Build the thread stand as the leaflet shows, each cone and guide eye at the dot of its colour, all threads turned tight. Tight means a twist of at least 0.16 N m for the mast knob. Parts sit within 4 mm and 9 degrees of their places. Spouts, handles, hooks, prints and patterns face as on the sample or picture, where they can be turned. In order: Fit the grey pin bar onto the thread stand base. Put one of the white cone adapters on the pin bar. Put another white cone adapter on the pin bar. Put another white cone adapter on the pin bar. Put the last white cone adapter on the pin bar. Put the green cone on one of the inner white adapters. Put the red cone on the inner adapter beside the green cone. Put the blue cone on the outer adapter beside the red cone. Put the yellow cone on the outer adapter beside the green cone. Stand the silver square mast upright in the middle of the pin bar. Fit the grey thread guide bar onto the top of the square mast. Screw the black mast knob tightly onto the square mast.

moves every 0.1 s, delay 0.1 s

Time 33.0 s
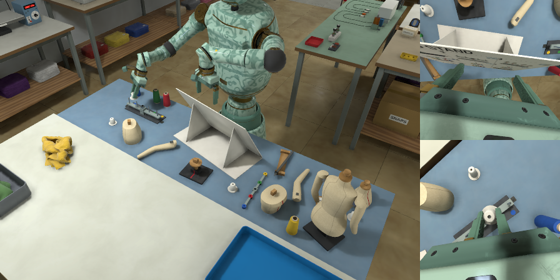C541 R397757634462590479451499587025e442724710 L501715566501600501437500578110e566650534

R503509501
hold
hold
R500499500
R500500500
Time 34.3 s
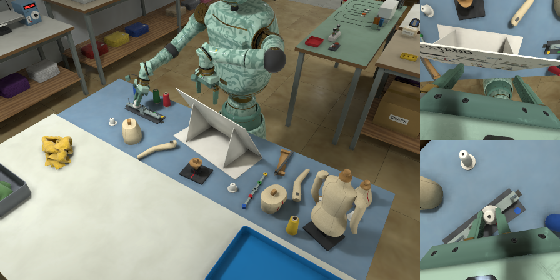C541 R398771634462590479450499587025e446727712 L501715566501600501437500578110e566650534

R500504500
hold
hold
hold
R500500501500500500519
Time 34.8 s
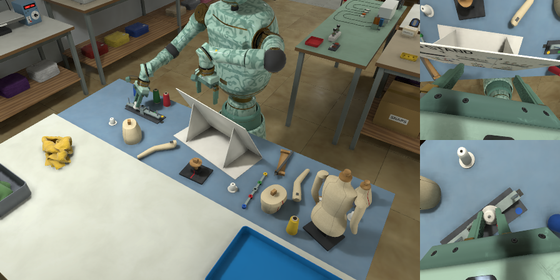C541 R398772634462590479450499587025e446728712 L501715566501600501437500578110e566650534

hold
R500500500
hold
hold
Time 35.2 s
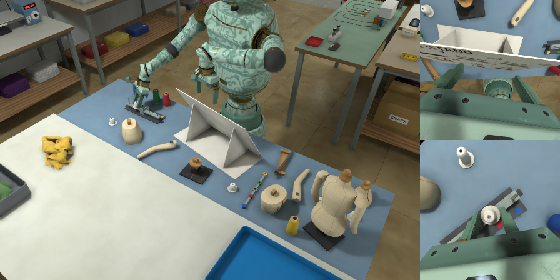C541 R398773634462590479450499587044e446728712 L501715566501600501437500578110e566650534

hold
R500489501 L502493496500502501500
R500476501 L504489489500504502500
R502465502502500497500e492493495 L510492475499507503500
R505461505504500494500 L516497461499509503460
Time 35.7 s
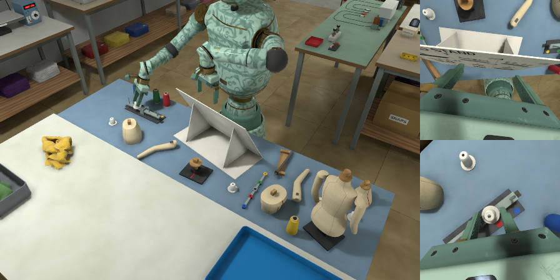C541 R398768634462590479451499587044e445727712 L502712564499600501439499579110e569650534

R515470518505500491500 L519499453499509503460
R525483532506500490500 L519500452499509503460
R531492541506500490500 L518499453499509503474
R533497543506500489500 L518499453498510503500
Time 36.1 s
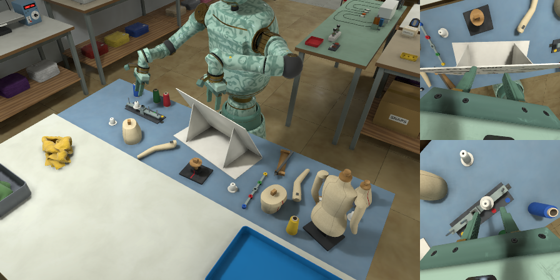C541 R404755642473595485451499587044e442723715 L509712544494600501451496587058e584656533

R534499543506500489500e501486537 L519500452498510504500
R534499543506500489500e502484537 L519500452499509504500
R533498542506500490500e501480536 L518500452499509503500
R530498540506501490500e501478533 L518502453498510503500
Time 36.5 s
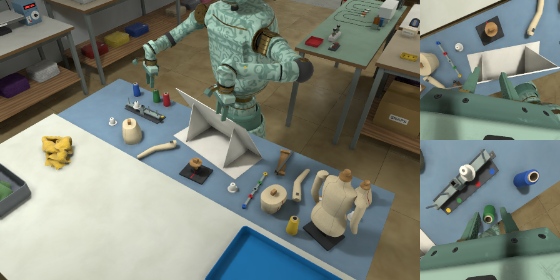C541 R418754660487599493450500587044e442717732 L517712523488599501465495593044e595662535

R523499531505501492500 L517507454498511504500
R517499521504500494500 L517513455498512505500
R509499511 L516521458498512505500
R503500504 L513530463498513505500
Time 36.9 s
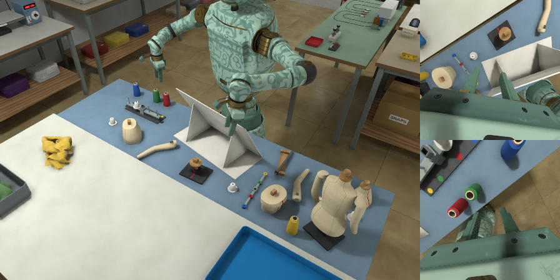C541 R429753673498600500451499587044e443708744 L525716501481598502483495598044e598666535

L509538471498513505500
L506544479498513505500
L503548488499512505500
L501550494499511504500e491513498
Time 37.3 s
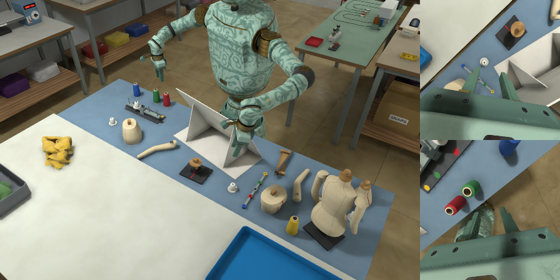C541 R430753674499600501451499587044e443708744 L529733489474597505503496600044e596673534

L499551498498510504500
L498551501498509504500
L498551502499509504500
L497546502499509504500
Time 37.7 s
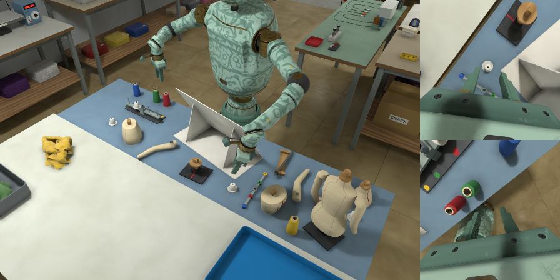C541 R430753674499600501451499587044e443708744 L529753488471595508517497599044e593678534

L498536502499507503500
L498524502499504502500
L499512501
hold
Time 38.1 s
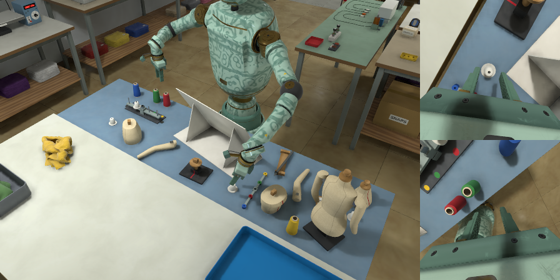C541 R430753674499600501451499587044e443708744 L529769488467594510527499596044e588686534

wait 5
L500499501
hold
hold
hold
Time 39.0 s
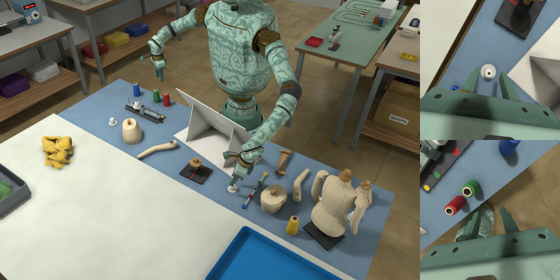C541 R430753674499600501451499587044e443708744 L528770489467594510527500596044e587687534

L500507500
L500515500
L500520500
L500520500500501501500
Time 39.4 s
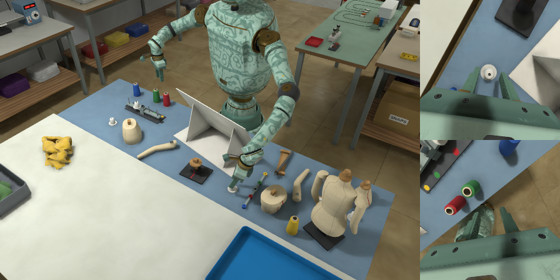C541 R430753674499600501451499587044e443708744 L528774488467594510527499596044e586688534

L500517501
L501512500500500500500
L500505500
hold
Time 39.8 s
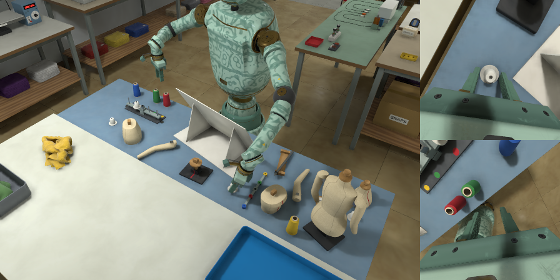C541 R430753674499600501451499587044e443708744 L528781488466594510528499596044e582694535

hold
L501500500500500500460
L501500500500500500460
L500500500500500500460
hold
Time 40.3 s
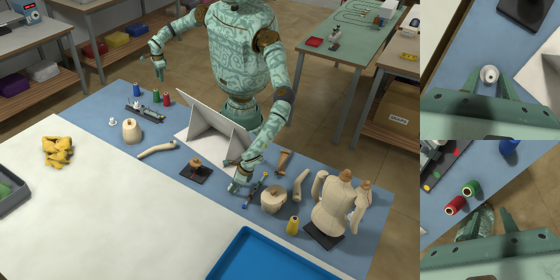C541 R430753674499600501451499587044e443708744 L528781488467594510528499596044e582694535

hold
L501499501500500500474
hold
hold
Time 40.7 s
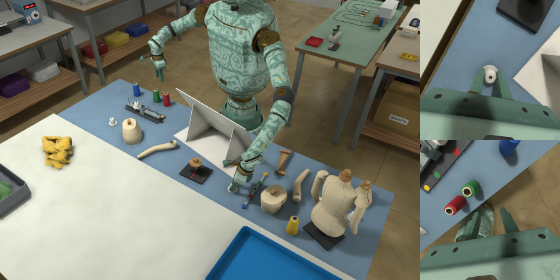C541 R430753674499600501451499587044e443708744 L528781489467594510528499596025e582694535

hold
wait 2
L500488500500499500500e504489497
L500475500500498500500
L500461500500496500500
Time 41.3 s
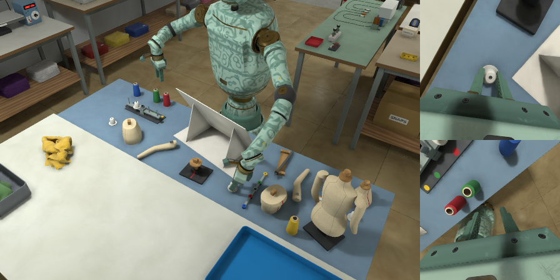C541 R429753674499600501451499587044e443708744 L528778488467594510527499596025e583692535

L500453500500494500500
L501448499500493500500
L501446500501493500500
L500446501501492500500
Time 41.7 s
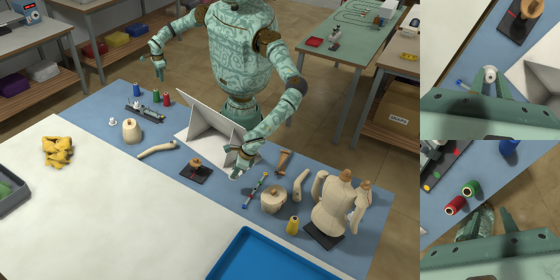C541 R430753674499600501451499587044e443708744 L529757488466594506518500598025e592681534

L498447502500492500500
L495448506500492500500
L491450511500491500500
L484455518501490500500e506485502
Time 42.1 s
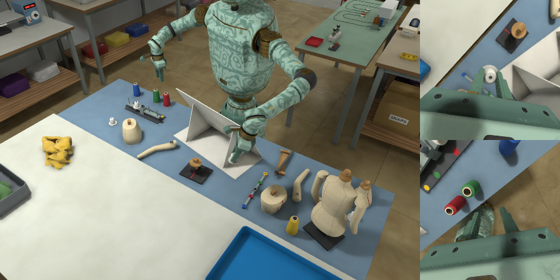C541 R430753674499600501451499587044e443708744 L526731491466594501503500600025e601672536

L478461526501490500500
L473471532500490500500
L470481537500491500500
L468489539501491500500
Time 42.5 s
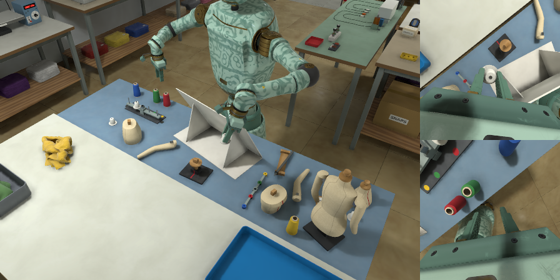C541 R430753674499600501451499587044e443708744 L515719504466594496488500599025e600668536

L466495540501492501500
L466498541500492501500
L467499542500492500500e477492494
L467499542501493500500
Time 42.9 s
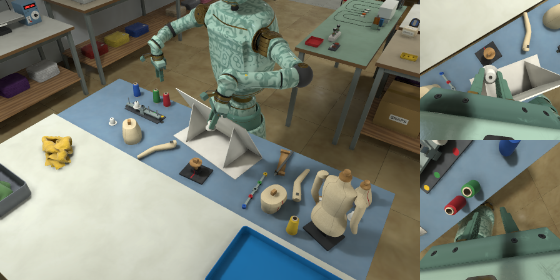C541 R430753674499600501451499587044e443708744 L503717520467594492477500597025e594667534

L467499541501493501500
L467500541501492501500
L467499541500492500500
L467499542500493500500
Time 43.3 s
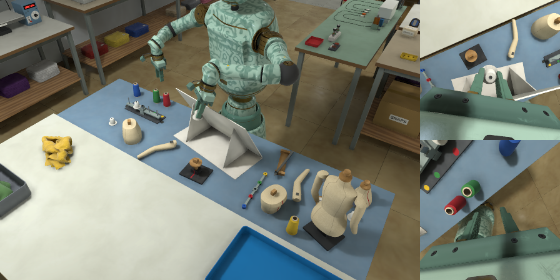C541 R430753674499600501451499587044e443708744 L488717538468594489466500594025e580663532

L467499542500493501500e454488504
L467500542500492501500e451487508
L467499542501492500500e450487512
L467499542501493500500
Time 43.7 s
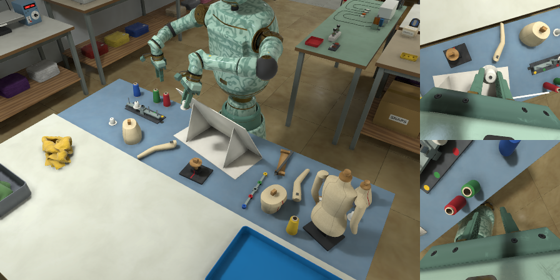C541 R430753674499600501451499587044e443708744 L474718557470594485455500589025e559658534

L468498541500493501500
L468499541500492501500
L468499542501492501500
L467499542501493500500
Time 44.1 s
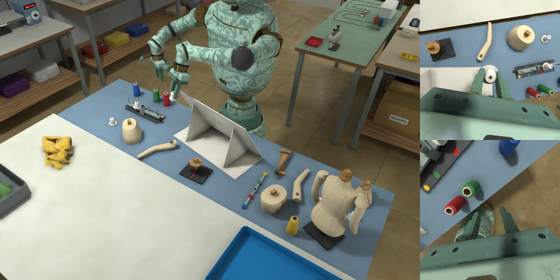C541 R430753674499600501451499587044e443708744 L459717575472594481445500583025e537653543

L467500541500493500500
L468502541500492501500
L469506540500492501500
L471514538500491501500
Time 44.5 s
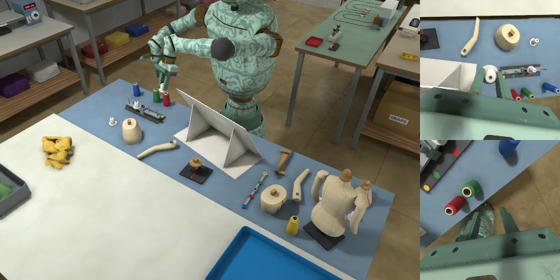C541 R429753674499600501451499587044e443708744 L445718593474594478435500576025e517651559

L472522535500491501500
L476532530501490501500
L482541524501490500500
L488546516500491500500
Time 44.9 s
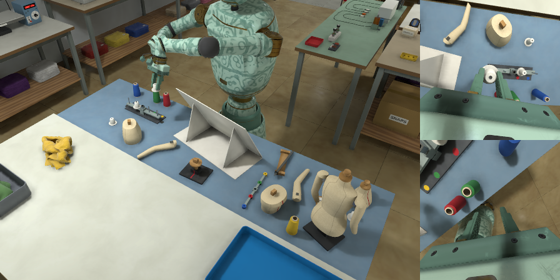C541 R429753674499600501451499587044e443708744 L434730608478594475425500566025e504658578

L493549509500491501500
L497550504500492501500
L499548500500493501500e499540512
L501539498500495500500
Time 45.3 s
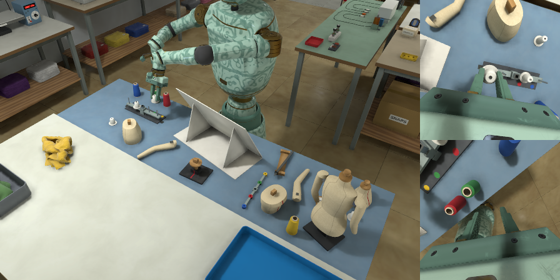C541 R429753674499600501451499587044e443708744 L431751612481594472417500555025e499673590

L502527498500497500500
L502513499500498500500
L501504499
hold
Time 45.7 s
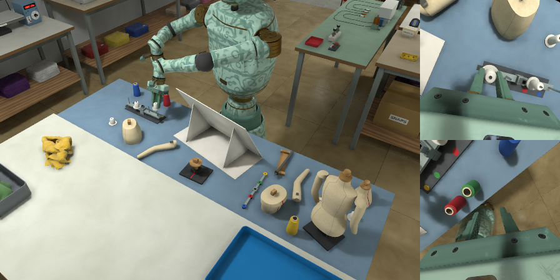C541 R429753674499600501451499587044e443708744 L431761612483594471414500551025e499683593

hold
hold
hold
L501500500
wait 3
L502501501
L502504501e502507499
